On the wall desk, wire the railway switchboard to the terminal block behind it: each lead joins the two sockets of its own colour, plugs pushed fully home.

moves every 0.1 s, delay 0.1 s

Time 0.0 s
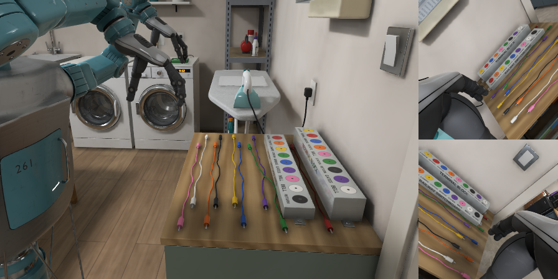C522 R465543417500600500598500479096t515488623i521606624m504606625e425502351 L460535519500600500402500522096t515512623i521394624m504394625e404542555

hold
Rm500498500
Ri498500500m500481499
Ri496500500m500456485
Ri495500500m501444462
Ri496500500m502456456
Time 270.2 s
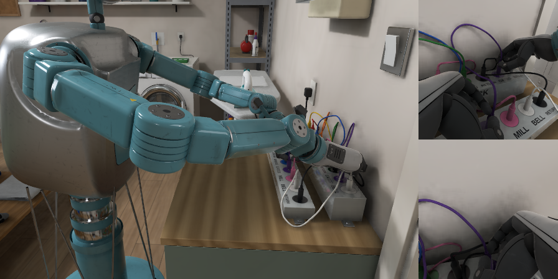C522 R577588418538569562586498449001t519534607i519556608m507544566e476545364 L551595442478567429405502532001t520466609i519445608m506455563e492561540

R500505500t501515492 L499506500
R500507499 L499507500
R500509499t501516491i503485491 L499509500
R500510499 L499511500
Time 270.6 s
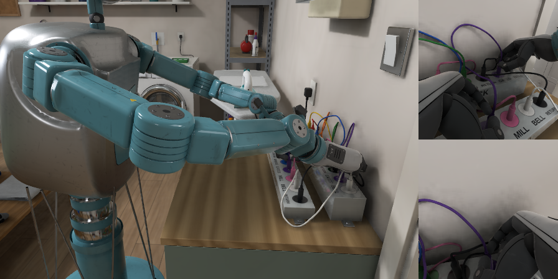C522 R577588418538568562586498449001t519534607i519556608m507544566e476545364 L551595442478566429405502532001t521467609i519446608m506455563e492562540

R499511499 L499512500
R499512498t500517490i503484490 L499513501
R500514498 L498515501
L498515501
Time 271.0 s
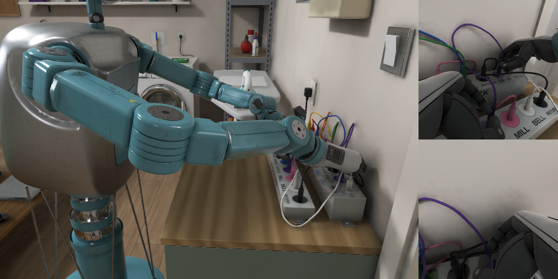C522 R577588418538568562586498450000t520534606i519556608m507544567e476546364 L552595442478566428405503532001t522467609i519446607m506455563e492562539

Rt500516492i503483489m500500499
hold
Rt500517492i504482488
hold
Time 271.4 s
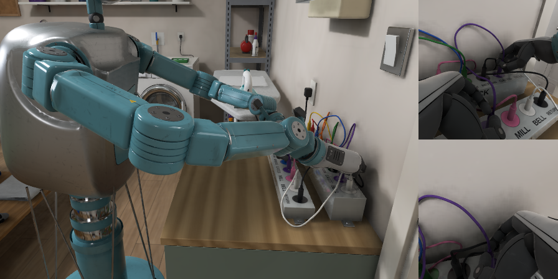C522 R577589418538568562586498450000t520536604i519556608m507544566e476546364 L552595442478566428405503531001t522467609i519446606m506455563e492562539

Rt500518491i504481487m500501499
R500513498 L499514500
Rt499517491i504480486 L499515500
R500514497 Lt499472479i505523485
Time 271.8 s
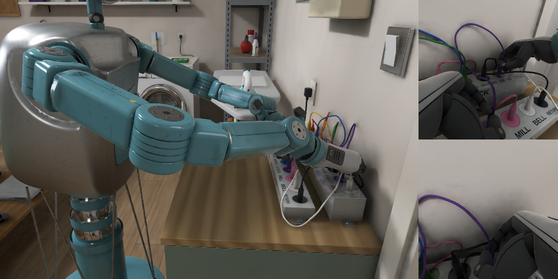C522 R577589418538568562586498450000t521539603i519555608m507545565e476546364 L552596442478566428405503532001t523467609i519447606m506455563e492562539

R500515497 L498516501
R500516497t499517490i504479485m500500499
L498513500
Rt499518490i505479484
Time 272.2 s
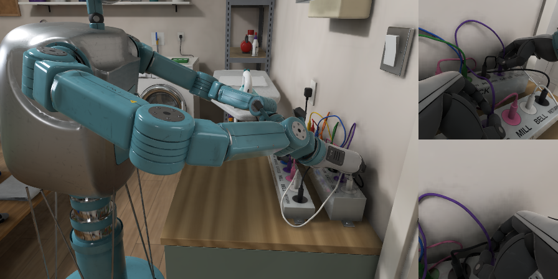C522 R577589418538568562586498450000t522539603i519555608m507545565e476546364 L552597442478566428405503531000t523465608i519446608m506455563e492563539

hold
Rt499519489i505478483m500500499
hold
Rt498518487i504481486
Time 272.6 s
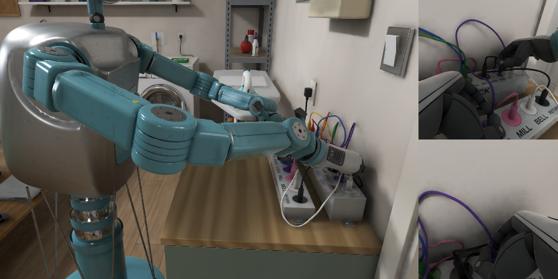C522 R578589419538568562587498450000t524542603i520551605m507545564e477546365 L552597442478566428405503531000t524465608i519446608m506455563e492563539

R498511494t498517488 L498511501t498474481i505523483
R498505495t498510494i503489492m500500502 L498507501t498481487i503516489m500500503
R498498496t496497499i500503498m500499507 L498503501t496494496i500502497m500502507e502496502
R499498496t494489503i498512501m500500507 Lt495503498i499492500m500500508
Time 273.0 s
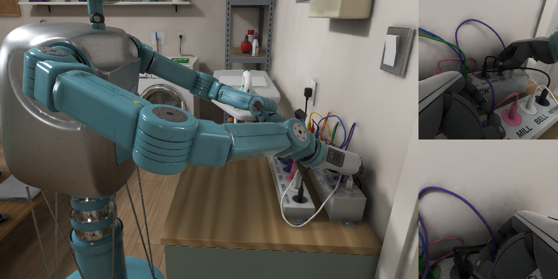C522 R578590420537569562587498450000t524543604i520550606m507545563e477547365 L552597442478566428405503532000t524465608i519446608m506455563e492562539

R498497495t494487503i498513501m500499505 L499502500t494505499i498491500m500501509
R498495493t495489504i498511501m500500502 Lt493506500i498491501
R498493494t497494500m500500502 Lt495504500i500496501
Rt499499499i500501500m500500504 Lt498501500i500499500
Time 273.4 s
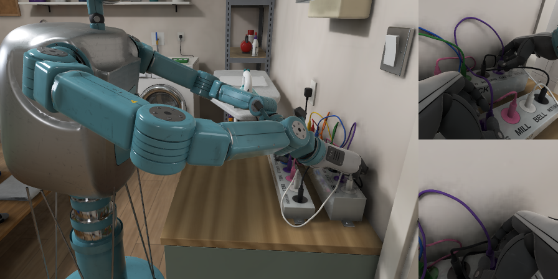C522 R577588417538569562586499449008t518531608i518564608m507544570e475545363 L552597442477567429405502532008t517470607i518436608m506457574e492561539

Ri500499500 Lt501499500i500501500
Lm500499500
Ri500499500
R500500500
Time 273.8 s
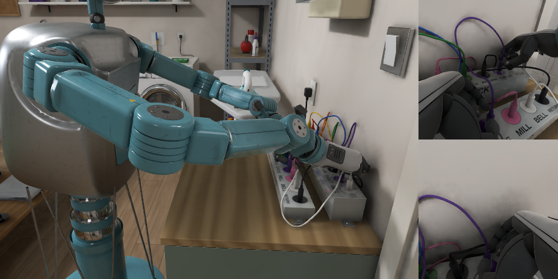C522 R577587417538569562586499449008t517530606i518564608m507544574e475545363 L552597442478567429405502532008t517469607i518436608m506456574e492561539

hold
Rt501505500i501495500
R501500500 Lm500500501
R501499500i501495500
Rt500502500i500495500
Rt500497500i500495500
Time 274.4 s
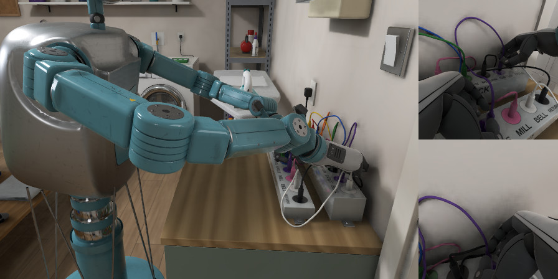C522 R577587417538569562586499449002t518535607i519559608m507544574e476545363 L552597442478567429405502532007t518469607i518436608m506457574e492561539

Ri500499500
R500502500t501508495i502492495m500500498
Rt502518490i503485489m500500497
R500503500t503525485i505479484
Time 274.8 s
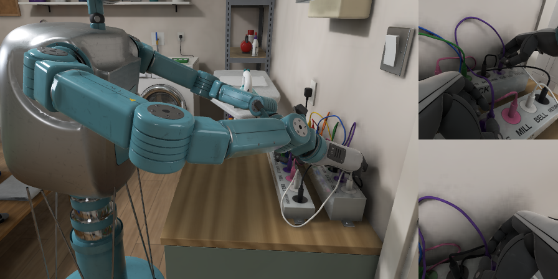C522 R577587417538569562586499449002t518533606i519556608m507544573e476545363 L552597442478567429405502532007t518469607i518436608m506457575e492561539

R500504500m500500497
R500505500t503525484i505477483m500500497
R500507500t503525483i505478483m500500497
Rt502526482m500500497
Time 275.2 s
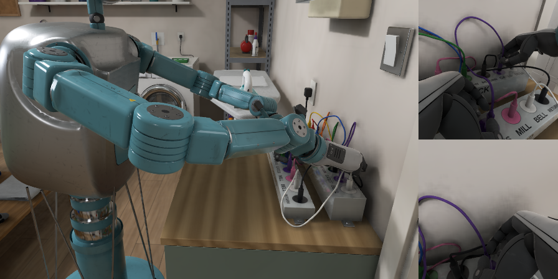C522 R577587417538569562586498449001t521533608i519554607m507544569e475545363 L552597442478567429405502532007t518469607i518436608m506457575e492561539

R500507500t501527480i505479484m500500497
Lm499499500
Ri505479486m500500497
hold
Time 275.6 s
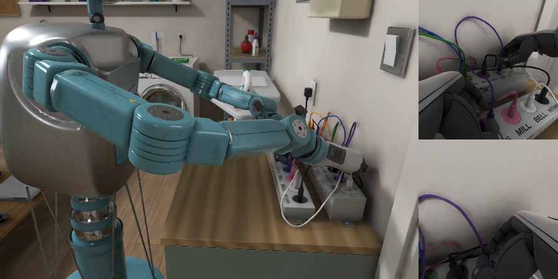C522 R577587417538569562586498449001t522533608i519554606m507544566e476545363 L552597442478567429405502532008t518469607i518436608m506456574e492561539

hold
R500507500m500501498 Lm501500500
R500508500
R500510500
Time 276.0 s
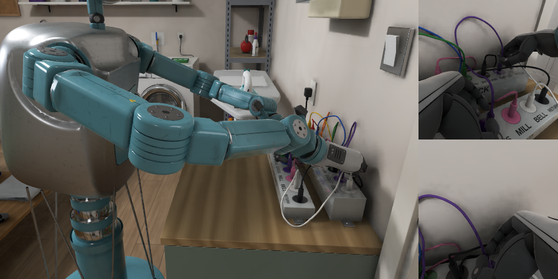C522 R577587417538568562586498449001t522533609i519554606m507544564e476545363 L552597442478567429405502532008t518469607i518436608m506456574e492561539

R500512500 Lm500501500
R499514500
R499515500
R498516500
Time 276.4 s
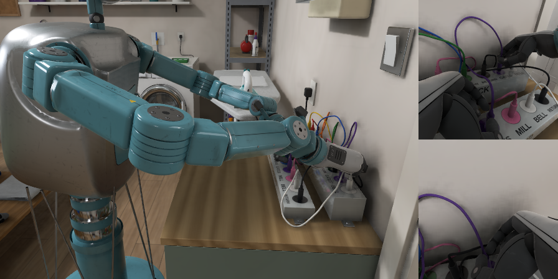C522 R578589417538568562586498449001t523534608i519554606m507545563e476546364 L552597442478567429405502532007t518469607i518437608m506457574e492561539

R498513501
R498513500
hold
hold
R498508500t499527481 Lt500504500i500497500
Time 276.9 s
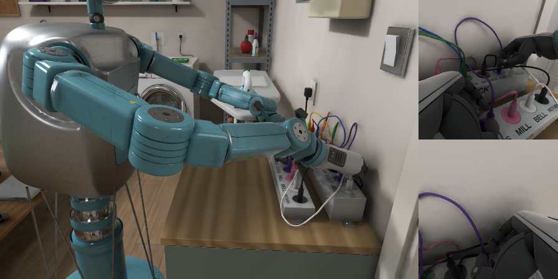C522 R578589417539568562586498449000t523534608i519554605m507545563e476546364 L552597442478567429405502532007t518469607i518437608m506457574e492561539

R499503500t498519487i502488493m500499503 L500501500t499507500i499494500
R499502501t496502496i499504500m500498507 L500500500
R499501501t495491498i498515502m499500508
Rt495491498i497517502m499501508 L500499501t500501500
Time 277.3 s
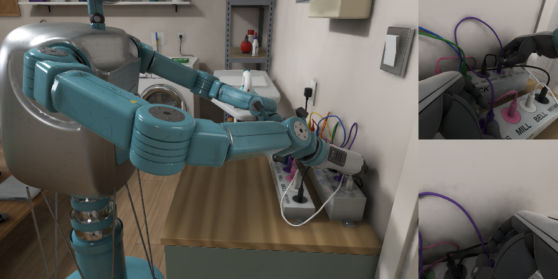C522 R577589417538569562586498449002t521534606i519558606m507543569e476546364 L552597442478567429405502532016t517475607i517431608m506457574e492562539

R500499497t495488500m499500505 L501498501
R498495495t497495500i499505500m500500504 L502494504
R496489492t499498501 L502489509
R492481490e493485486 L502480515
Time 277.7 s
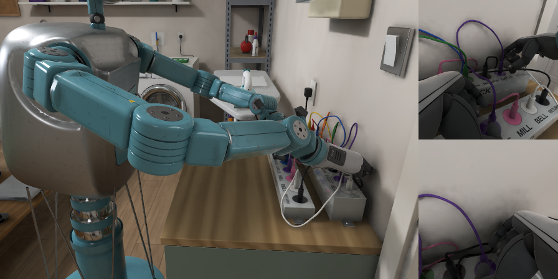C522 R577588416538569562586499449019t516523606i517570608m506543574e475545363 L552595444478567429405502532016t517475607i517431608m506457574e493561540

R487472487499499500500i500499500 L501471521501499500500
R480465487497498501500t500501500 L498462528503496500500m500499500
R474460488495497502500 L494458535506494500500
R467458491494497503500 L489455541507492500500
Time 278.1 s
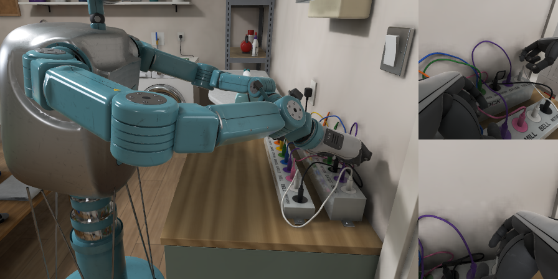C522 R568573410536572560587497451018t517524607i517570608m506544575e469535353 L552580456482570431404501527017t517475607i517431608m506456574e492552553

R461458493493496504500 L485454546508490500500
R455460495493495505500 L480454549509489500500e485467541
R450463498492495505500 L477457552510488501500
R446469500491495505500 L474462554511488501500
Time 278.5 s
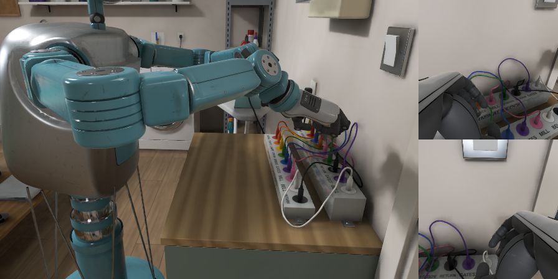C522 R552558407529578555589498455017t517524607i517569608m506544575e461527346 L546563474492577437401499512017t517475607i517431608m506456574e488543566

R445478502492495505500 L473469555511488501500
R448494504492495505500e478489488 L472483553510489501500
R454511505492495505500 L473497549509490500500
R468525504493495504500 L479515537509491500500
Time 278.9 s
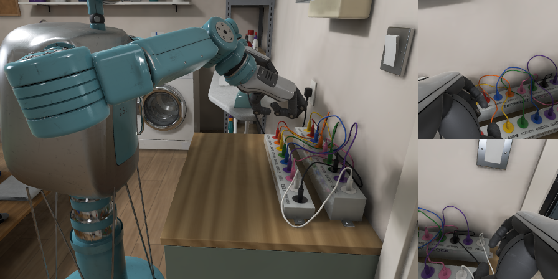C522 R529551408521586546592498462017t517524607i517569608m506544575e451521340 L535552498502586448400499494017t517475607i517431608m506456574e477533582

R482531503494496504500 L486529524508492501500
R493528501496498503500 L493530512506494501500
R498521501497499502500 L497523505504496501500
R499511501499499501500 L499513501
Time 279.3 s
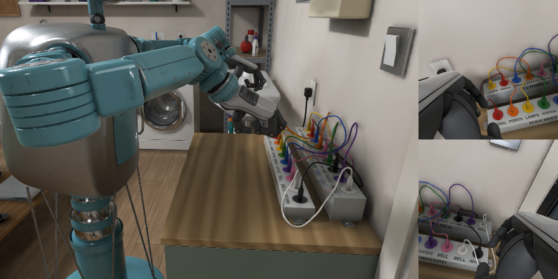C522 R522563409515590540594499466017t517524607i517569608m506544575e448524338 L530562507508590458401500483017t517475607i517431608m506456574e469534588

Le500498500
L500501499500500500500
hold
hold
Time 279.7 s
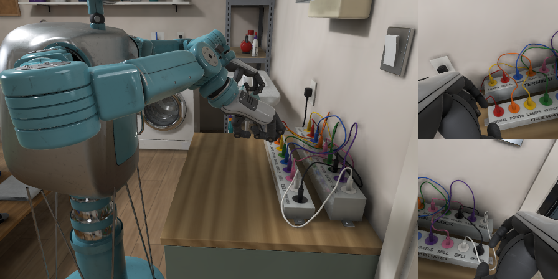C522 R522565409514591540594500466017t517524607i517569608m506544575e448524338 L530565507508591459402500482017t517475607i517431608m506456574e469534588

hold
hold
hold
hold
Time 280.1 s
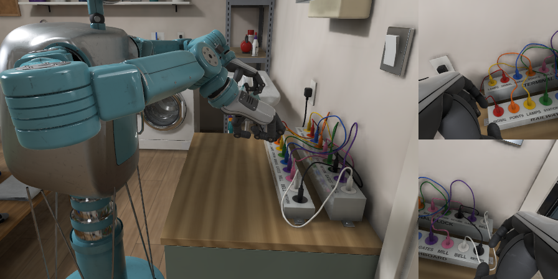C522 R522565409514591540594500466017t517524607i517569608m506544575e449524338 L530565507508591459402500482017t517475607i517431608m506456574e469534588

hold
hold
hold
hold
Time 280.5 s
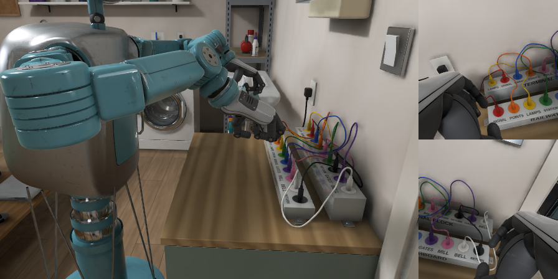C522 R522565409514591540594500466017t517524607i517569608m506544575e449524338 L530565507508591459402500482017t517475607i517431608m506456574e469534588

done
